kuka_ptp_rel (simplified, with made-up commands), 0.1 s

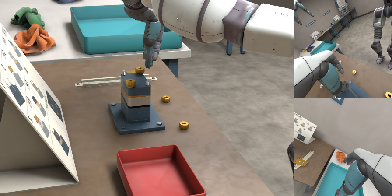R joints 29 106 -4 127 85 -58 42, 545 -429 445, 0 0 -100, 100 0 0, 119, tips 21 -14 152, 30 130 154, 6 130 155. L joints 68 37 -51 91 95 -88 -68, 658 119 158, 1 0 -100, 37 93 0, 18, tips 21 -31 153, 23 -85 155, 8 -55 93. Torso joints 524. Camera 837 1342 585, -12 -91 -40, -99 13 1

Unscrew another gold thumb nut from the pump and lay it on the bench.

R: PTP_REL {A1 -0.22, A2 0.02, A3 0.21, A4 -0.03, A5 -0.01, A6 0.00, A7 0.03}
L: PTP_REL {A1 1.50, A2 -0.56, A3 -0.02, A4 -3.81, A5 0.68, A6 -2.73, A7 -4.56}
